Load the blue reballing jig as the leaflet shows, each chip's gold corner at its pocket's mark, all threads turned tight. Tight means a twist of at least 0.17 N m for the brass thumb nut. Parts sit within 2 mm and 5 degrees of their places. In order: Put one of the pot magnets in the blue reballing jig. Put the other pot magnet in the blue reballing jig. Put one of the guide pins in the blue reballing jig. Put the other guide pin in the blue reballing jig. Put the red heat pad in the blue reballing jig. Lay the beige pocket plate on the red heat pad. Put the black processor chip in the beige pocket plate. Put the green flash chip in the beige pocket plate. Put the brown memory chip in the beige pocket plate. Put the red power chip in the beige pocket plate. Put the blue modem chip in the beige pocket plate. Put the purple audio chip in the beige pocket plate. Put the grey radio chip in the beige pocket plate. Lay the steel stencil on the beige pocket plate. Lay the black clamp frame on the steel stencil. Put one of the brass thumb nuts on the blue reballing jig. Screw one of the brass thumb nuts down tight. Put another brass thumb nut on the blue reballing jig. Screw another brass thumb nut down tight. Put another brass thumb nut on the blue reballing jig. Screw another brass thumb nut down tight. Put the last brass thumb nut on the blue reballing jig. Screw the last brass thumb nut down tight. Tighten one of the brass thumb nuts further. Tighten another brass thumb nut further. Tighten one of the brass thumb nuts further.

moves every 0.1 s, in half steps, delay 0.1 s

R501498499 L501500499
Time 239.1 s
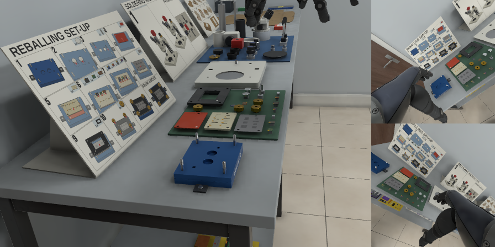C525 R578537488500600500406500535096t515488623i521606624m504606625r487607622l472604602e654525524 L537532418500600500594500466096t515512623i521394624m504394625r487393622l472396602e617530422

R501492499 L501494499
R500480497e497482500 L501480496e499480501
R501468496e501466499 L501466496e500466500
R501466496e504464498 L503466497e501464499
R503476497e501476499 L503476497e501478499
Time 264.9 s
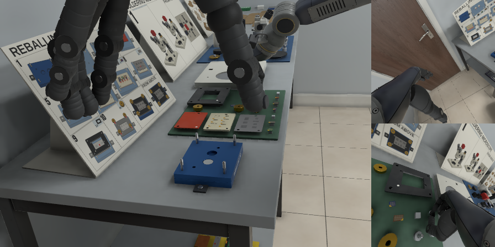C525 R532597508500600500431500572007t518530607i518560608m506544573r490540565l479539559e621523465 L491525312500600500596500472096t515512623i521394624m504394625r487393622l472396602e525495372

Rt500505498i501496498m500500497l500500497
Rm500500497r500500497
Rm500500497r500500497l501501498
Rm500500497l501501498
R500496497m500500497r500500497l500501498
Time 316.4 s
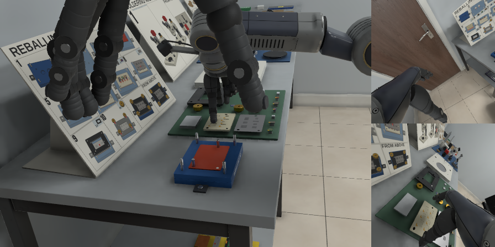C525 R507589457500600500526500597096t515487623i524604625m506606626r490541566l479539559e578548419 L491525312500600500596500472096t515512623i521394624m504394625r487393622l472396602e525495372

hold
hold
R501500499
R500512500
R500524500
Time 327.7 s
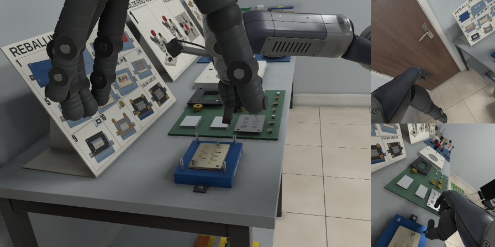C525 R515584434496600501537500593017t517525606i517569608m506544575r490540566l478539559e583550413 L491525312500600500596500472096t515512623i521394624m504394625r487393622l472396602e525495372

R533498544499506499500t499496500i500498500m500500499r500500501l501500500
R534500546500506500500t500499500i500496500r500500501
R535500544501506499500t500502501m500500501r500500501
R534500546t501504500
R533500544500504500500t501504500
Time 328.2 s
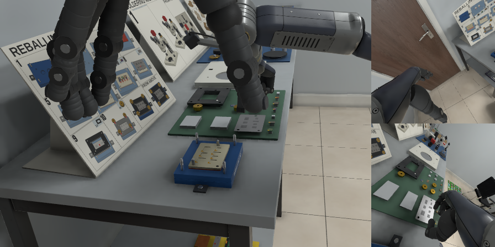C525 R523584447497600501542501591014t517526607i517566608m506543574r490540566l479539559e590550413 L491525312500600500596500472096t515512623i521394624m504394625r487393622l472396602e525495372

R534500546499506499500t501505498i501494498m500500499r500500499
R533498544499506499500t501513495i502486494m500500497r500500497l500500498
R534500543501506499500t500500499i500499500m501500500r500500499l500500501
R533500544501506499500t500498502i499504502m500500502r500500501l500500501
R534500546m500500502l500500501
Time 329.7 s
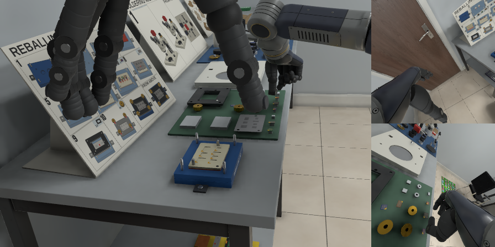C525 R547592479499600499553501585009t518530607i518564608m506543574r490540566l479539560e596550410 L491525312500600500596500472096t515512623i521394624m504394625r487393622l472396602e525495372

hold
hold
hold
hold
R500510500
R500520500
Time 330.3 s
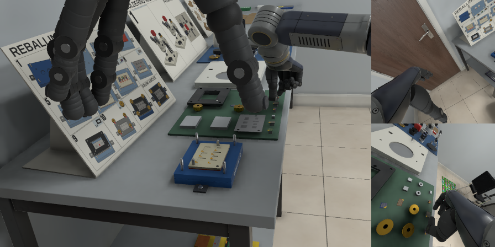C525 R547595479499600499553501585009t518530607i518564608m506543574r490540566l479539560e597550410 L491525312500600500596500472096t515512623i521394624m504394625r487393622l472396602e525495372

R500520500
R501514499
hold
hold
hold
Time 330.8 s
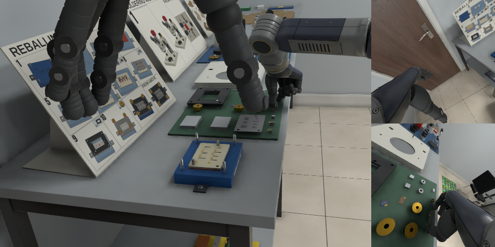C525 R546598479499600499553501585009t518530607i518564608m506543574r490540566l479539560e597550410 L491525312500600500596500472096t515512623i521394624m504394625r487393622l472396602e525495372

Rt500505499i501495500
hold
Rt500505500i500495500
Ri500497500
Rt500499499i500498499r500500499
Rt500501498i501496498m500500497r500500497l500500498
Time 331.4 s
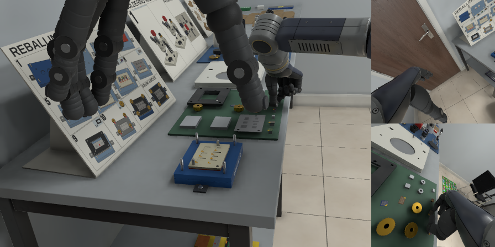C525 R546598479499600499553501585003t518534607i518560608m506543574r490540566l479539560e597550410 L491525312500600500596500472096t515512623i521394624m504394625r487393622l472396602e525495372

Rl501500497
Rt500503499m500500497r500500497
Rt500504499i500496499m500500497r500500497l501501497
Rm500500497r500500497
Rm500500497r500500497l500500498
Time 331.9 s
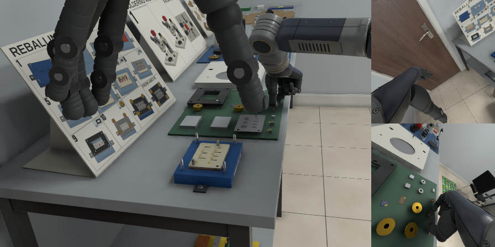C525 R546598479499600499553501585003t517533607i518558608m506543569r490540561l479540555e597550410 L491525312500600500596500472096t515512623i521394624m504394625r487393622l472396602e525495372

Rm500500497r500500497l500500498
R501496499
R501492499
R501488499m500501498r500501499l500501499
R500490500
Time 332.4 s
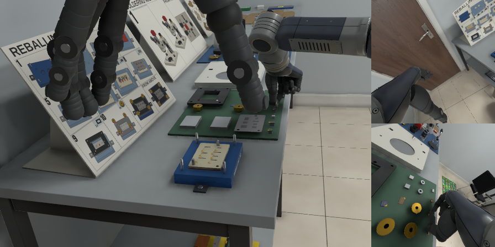C525 R546597479499600499553501585003t517533607i518558608m506543566r490540559l479540553e597550410 L491525312500600500596500472096t515512623i521394624m504394625r487393622l472396602e525495372

hold
R503498500r499501499l500501499
hold
hold
R501492499
R501482499
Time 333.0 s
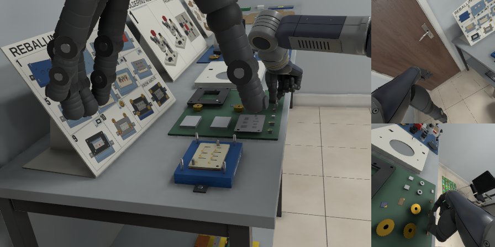C525 R547596479499600499553501585003t517533607i518558608m506544565r490542557l478542552e597550410 L491525312500600500596500472096t515512623i521394624m504394625r487393622l472396602e525495372

R500466497
R495454490
R476452464500496500500
R455460434500492500500
R440476411501490499500
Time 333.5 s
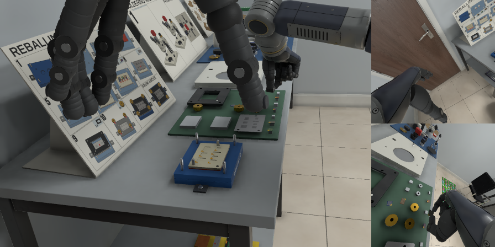C525 R541585471499600499551501586003t517533607i518558608m506544565r490542557l478542552e596551411 L491525312500600500596500472096t515512623i521394624m504394625r487393622l472396602e525495372

R430492399501490499500
R427500393501490499500
R429500395500488500500
R429500395500488500500
R427500393500488500500
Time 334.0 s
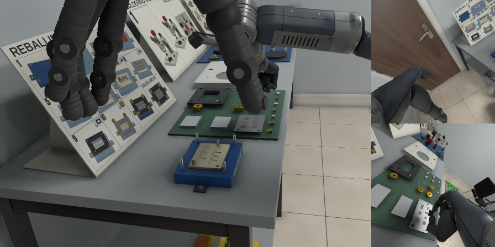C525 R521584444500600501541499591003t517533607i518558608m506544565r490542557l478542552e587550413 L491525312500600500596500472096t515512623i521394624m504394625r487393622l472396602e525495372

R427500393500488500500
R429500395499488499500
R430498396500488500500e425480466
R432502400500488500500
R444518417500490500500
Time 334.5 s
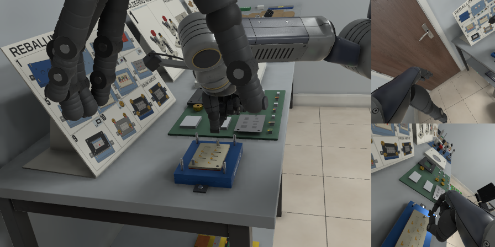C525 R502585416501600503531497595003t517533607i518558608m506544565r490542557l478542552e568546407 L491525312500600500596500472096t515512623i521394624m504394625r487393622l472396602e525495372

R461536442500494500500
R482542469
R497536492
R501520501
hold
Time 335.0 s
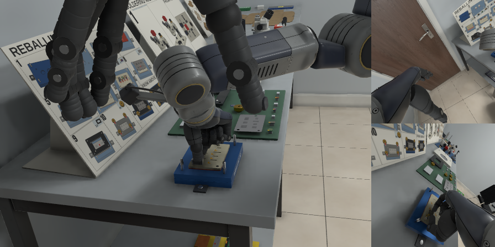C525 R496593407501600503528497596003t517533607i518558608m506544565r490542557l478542552e562543403 L491525312500600500596500472096t515512623i521394624m504394625r487393622l472396602e525495372

hold
hold
R504500498499510501500
R506500497499520501500
R504500498500514500500
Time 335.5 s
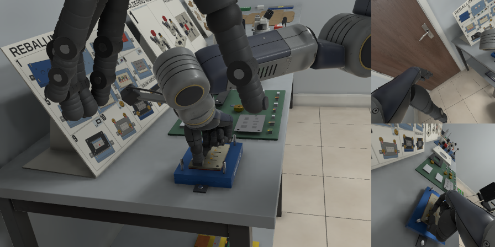C525 R496594407500600502535498594003t517533607i518558608m506544565r490542557l478542552e561542403 L491525312500600500596500472096t515512623i521394624m504394625r487393622l472396602e525495372

hold
R500500500
R500502500
hold
R503502500
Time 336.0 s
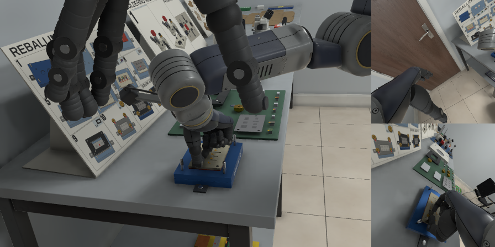C525 R496594407501600502537498593003t517533607i518558608m506544565r490542557l478542552e560542403 L491525312500600500596500472096t515512623i521394624m504394625r487393622l472396602e525495372

hold
hold
Ri501497499r500501500
Rt500502499i500499499
Rt500499500i500501500r500499500
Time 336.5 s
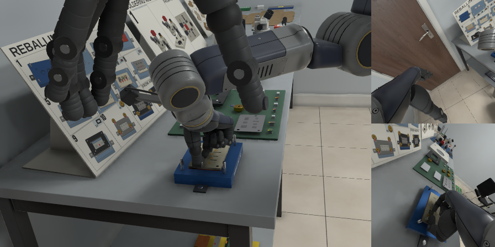C525 R496594407501600502537498593003t517533607i518558608m506544565r490542557l478542552e561542403 L491525312500600500596500472096t515512623i521394624m504394625r487393622l472396602e525495372

Rt500498500i500502500r500499500
Rt500496501i499503500
Rt500496501i499504500
hold
Rt500497500
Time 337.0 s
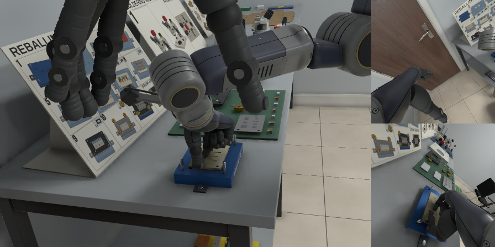C525 R496594407501600502537498593008t517530606i518562608m506544565r490541557l478542552e561542403 L491525312500600500596500472096t515512623i521394624m504394625r487393622l472396602e525495372

hold
Rt500497500
R503498500t500498501
R503494500
R500492500m500499510r500499509l501497508
R500492500t500503499i500498499m500499509r500499508l501498507
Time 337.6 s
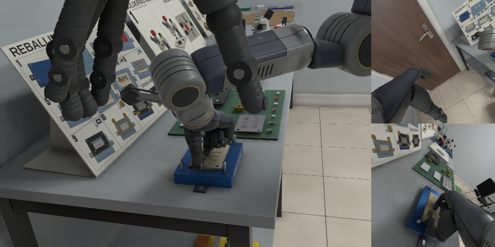C525 R496594407501600502537498593011t517527607i518563608m506544566r490541559l478541553e561542403 L491525312500600500596500472096t515512623i521394624m504394625r487393622l472396602e525495372

Rt500503499i500501500m500500506r500500503l500499503
Rm500500502r500500502l500500502
Rt500501500m500501501
hold
R503488500
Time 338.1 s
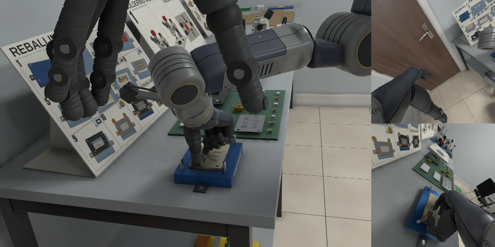C525 R496593407501600502537498593008t518530606i518564608m506543574r490540566l479539559e561542403 L491525312500600500596500472096t515512623i521394624m504394625r487393622l472396602e525495372

R503472500
R501460501
R500456500e498496482
R500468500e501496476
hold
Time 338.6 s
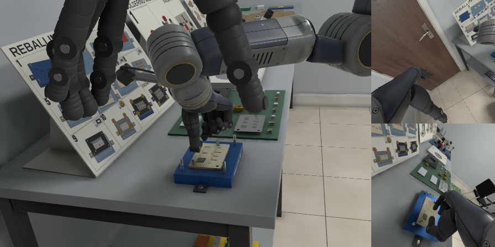C525 R496585407501600502537498593009t518530606i518564608m506544574r490540566l479539560e561542401 L491525312500600500596500472096t515512623i521394624m504394625r487393622l472396602e525495372

R503498500
hold
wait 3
R504500501
hold
hold
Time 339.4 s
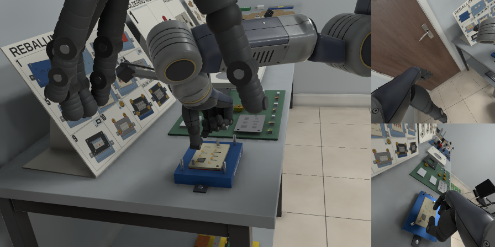C525 R497584407501600502537498593009t518530606i518564608m506544574r490540566l479539560e561542400 L491525312500600500596500472096t515512623i521394624m504394625r487393622l472396602e525495372

hold
Rt502501501i500501501m500500501
Rt520510503i499513508m499499510r500499503
Rt539527497i500544509m498519540r499505528l500499510
Rt545545485i503566496m497568549r495542553l494515537
Rt528554472i507563482m499600523r493587540l484555542
Rt503550467i509537480m500591488r494598504l478580516
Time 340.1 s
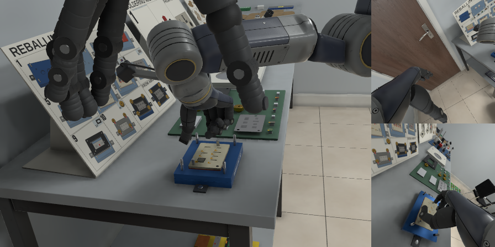C525 R496584407501600502537498593023t563562602i518618614m504582625r488558610l478543585e561542400 L491525312500600500596500472096t515512623i521394624m504394625r487393622l472396602e525495372

Rt490533476r497567479l485565493
Rt490515489r499527481l496529486
Rt496499502i496488511m500488509r500502498l501506495
Rt495481512i491457525m499443522r501462520l502486509
Rt486466514i492424524m500403499r505415509l509449511
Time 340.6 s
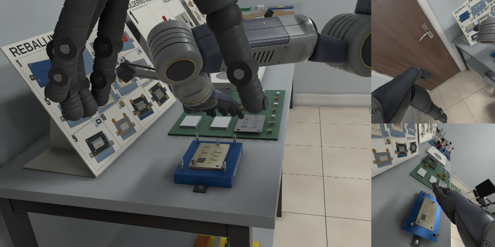C525 R496584407501600502537498593023t558601576i523633608m504644611r483641602l460616591e561542400 L491525312500600500596500472096t515512623i521394624m504394625r487393622l472396602e525495372

Rt473455506i496427512m502411464r507407472l516425484
Rt472460496i499456500m504449451r506437448l514441463
Rt479474494i500485497m502486468r503478461l511473459
Rt489488496i500493498
Ri501494498m500500496r500500494
